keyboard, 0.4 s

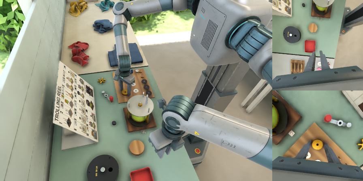R -47 858 760, 0 100 1, -76 0 65, 59. L 121 609 243, 0 100 0, 89 0 46, 19. Base. Camera 874, 2 74 67, 100 -3 0

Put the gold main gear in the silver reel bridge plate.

R> d1 w1 x23
